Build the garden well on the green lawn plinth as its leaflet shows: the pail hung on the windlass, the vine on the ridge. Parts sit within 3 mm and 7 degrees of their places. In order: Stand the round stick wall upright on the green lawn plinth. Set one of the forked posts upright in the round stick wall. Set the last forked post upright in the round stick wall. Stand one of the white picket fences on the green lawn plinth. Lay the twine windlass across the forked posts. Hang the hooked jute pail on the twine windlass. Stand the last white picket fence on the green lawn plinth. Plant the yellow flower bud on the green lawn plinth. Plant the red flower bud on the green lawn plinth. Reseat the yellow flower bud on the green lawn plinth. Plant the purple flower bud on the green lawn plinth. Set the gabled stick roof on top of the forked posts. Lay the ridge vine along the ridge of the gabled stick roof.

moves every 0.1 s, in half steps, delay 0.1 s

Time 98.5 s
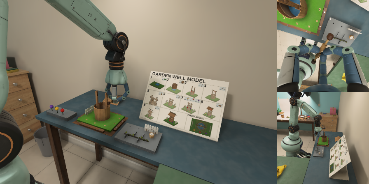C522 R478565388501600500585499448007t500483633i507505631m494505632e425463331

R480494522501464501500
R481498524500464500500
R481500524500464500500
R481500527501464501500
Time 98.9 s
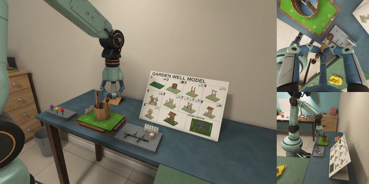C522 R473563393501600501597499474007t500483633i507505631m494505632e425463331

R481500527501462501500
R481500527500462500500
R481500527500464500500
R480500525500464500500
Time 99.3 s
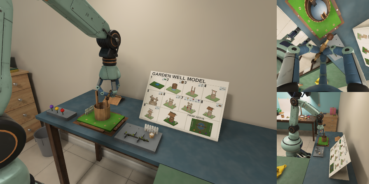C522 R469563398501600501600499503007t500483633i507505631m494505632e426463333

R481500527500462500500
R481500527501462501500
R481500527501464501500
R483500525500464500500
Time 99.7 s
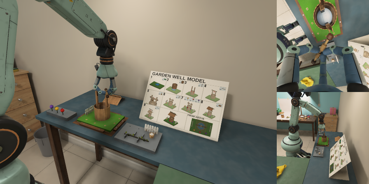C522 R465563404501600501596499528007t500483633i507505631m494505632e426464335

R481500524500462500500
R480500525500462500500
R481500527500464500500
R481500527501464501500
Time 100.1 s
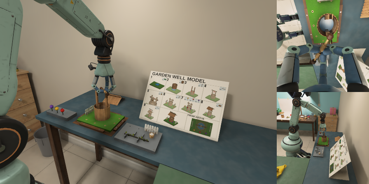C522 R460563410501600501582499557006t500483633i507505631m494505632e427465338

R480500525501464501500
R483500525500464500500
R483502525500462500500
R483506522500464500500
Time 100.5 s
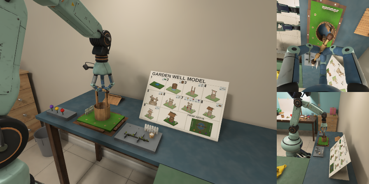C522 R456563416500600501563499578006t500483633i507505631m494505632e427466341

R486510517500470500500
R491512511500476500500
R496514507501482501500
R499514504501488501500
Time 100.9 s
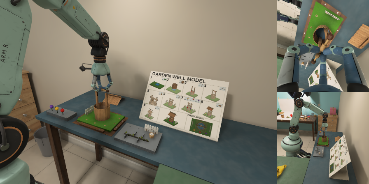C522 R453565420500600500543499590006t500483633i507505631m494505632e428467344

R499508501500494500500
hold
hold
hold
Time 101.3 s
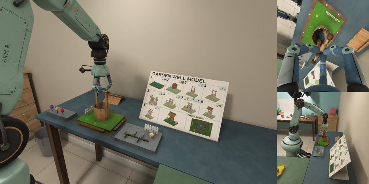C522 R453567420500600501538499593006t500483633i507505631m494505632e428467345

hold
R501502501
R501506504500502500500
R500508503
R499510501
R500510500
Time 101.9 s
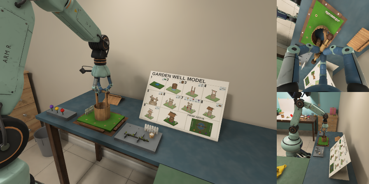C522 R453568421500600501539499592006t500483633i507505631m494505632e428468346

R500510500
R500510500
R500510500
R500510500
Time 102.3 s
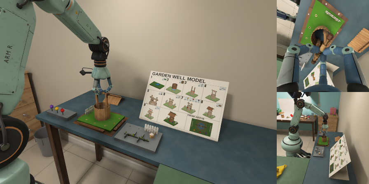C522 R453570421500600501539499592006t500483633i507505631m494505632e429468347

R500510500
R500510500
R500510500
R500512500
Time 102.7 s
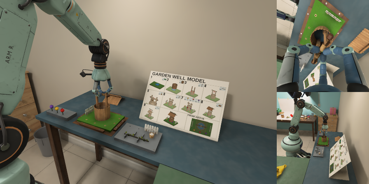C522 R453573421500600501539499592006t500483633i507505631m494505632e429469348

R500512500
R500510500
R500510500
R500508500
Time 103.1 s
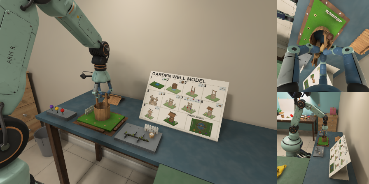C522 R453575421500600501539499592006t500483633i507505631m494505632e429469349

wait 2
Rt500503498i498498498m502497498
Rt500501499i499499499m501499499
Rt500499500i501501500m499501500
Rt500497500i503502500m497502500
Rt500495500i505503500m495502500
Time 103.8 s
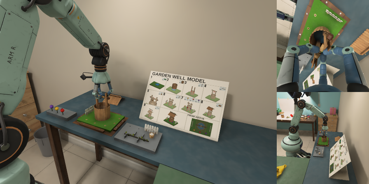C522 R453576421500600501539499592008t500482633i507505631m493505632e429469349

Rt500488501i514507501m484508500
Rt500492500i512506501m487506500
Rt500499499
hold
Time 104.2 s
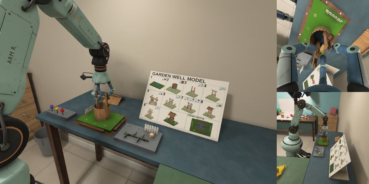C522 R453576421500600501539499592031t500472634i518511632m482511632e429469349

hold
hold
hold
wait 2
R500486500
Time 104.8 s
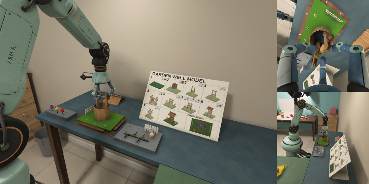C522 R453576421500600501539499592034t500475632i521513632m478513632e429469349

R500470500
R500462500
R500460500
R500464500
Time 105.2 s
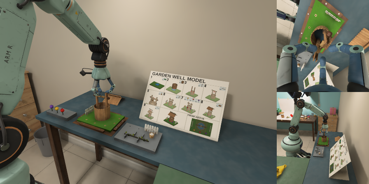C522 R453570421500600501539499592034t500475632i521512632m478513632e429468347

R500472500
R500484500
hold
hold
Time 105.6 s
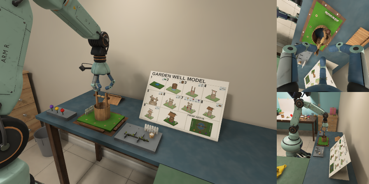C522 R453564421500600501539499592034t500475632i521513632m478513632e428467345

hold
Rt500498502i502501502m498501502
Rt500488510i512507511m488507511
Rt500466516i530517516m470517516
Rt500452512i541523512m460523512
Ri536521503m464521503
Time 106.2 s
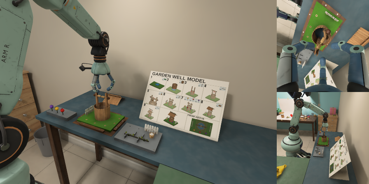C522 R453564421500600501539499592062t500461643i534520643m466520643e428467345

Rt500476498i523513498m477513498
Rt500489498
hold
hold
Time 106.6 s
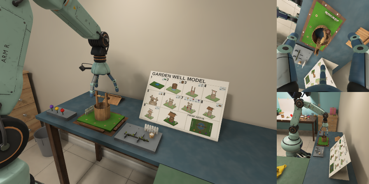C522 R453564421500600501539499592142t500420647i570540647m430540647e428467345

R507498499502496493500t500512500i490494500m511494500
R516496499506490486500m511494500
R520492497507486479500t500511499i491495499m510495499
R526492495510482473500t500506499i491495499m509495499
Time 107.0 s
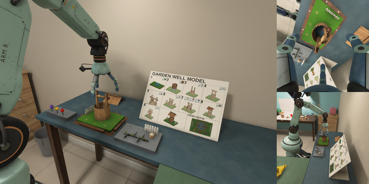C522 R455564421505600503535495594129t500428647i563536647m438536647e427467343

R530492496512478472500t500505500i490495500m510494500
R530490496512478472500t500505500i489494500m511493500
R533488496510476470500t500506500i489494500m511493500
R533490496509476472500t500507500i490494500m511494500
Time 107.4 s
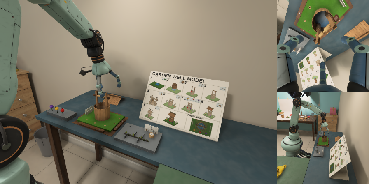C522 R462562420524596513518482597107t500435647i552530647m449530646e425464337

R535490496510476473500t500508500i490494500m511494500
R537490495510474473500t500509500i490494500m511494500
R537490492507474473500t500509500i490494500m510494500
R537492489507474473500t500509500i490494500m510494500
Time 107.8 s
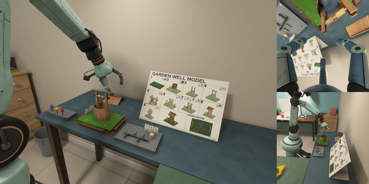C522 R470560420539588527494473596081t500445647i540523647m462522646e423462331

R538494485506472475500t500509500i490494500m510494500
R540494481505472476500t500512500i490494500m509495500
R540494475503472477500t500512500i496497500m504498500
R540496472502470479500t500512500i496497500m503498500
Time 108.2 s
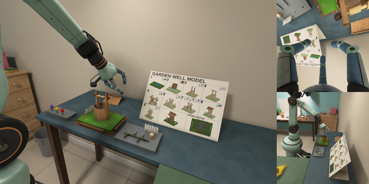C522 R479558417548578540469473591055t500457647i528516647m473515647e421461325

R543498470499468479500t500506500i499499500m501499500
R544498465497468480500t500506498i490494497m510494497
R537500467496474484500t500505500i498500500m501500500
R530500471496480490500t500507498i493496497m506496497
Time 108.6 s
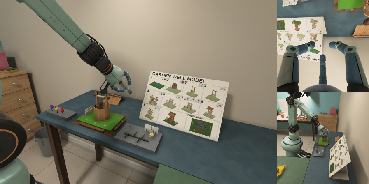C522 R488557411549570552444480580041t500468647i524513646m477513646e418461321

R529500475497480489500t500499500i503502501m496502501
R532506469496476487500t500500501
R536516460492472486500m496503502
R536526454489468491500
